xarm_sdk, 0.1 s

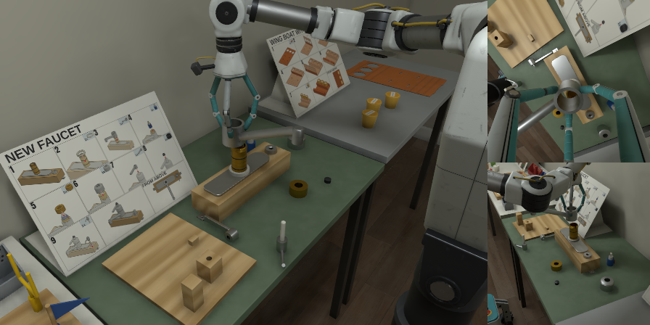R 582 -153 214, -4 1 -100, 51 -86 -3, 50, tips 0 -31 198, 26 16 199, -27 16 199. Base. Camera -18 521 718, 53 -64 -56, -77 -64 0
arm.set_servo_cartesian([582.1, -153.3, 214.4, -178.5, 1.7, 30.9])
arm.set_gripper_position(241)
arm.move_thumb(0.0, -30.8, 198.2)
arm.move_index(26.5, 16.0, 198.6)
arm.move_middle(-27.4, 16.4, 199.0)
base.move(0.0, 0.0, 0.0)

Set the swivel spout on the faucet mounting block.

arm.set_servo_cartesian([580.8, -177.5, 215.0, -178.3, 2.6, 30.6])
arm.set_gripper_position(169)
arm.move_thumb(0.0, -1.5, 189.1)
arm.move_index(-10.6, -7.4, 183.9)
arm.move_middle(10.8, -7.4, 182.0)
base.move(0.0, 0.1, 0.0)
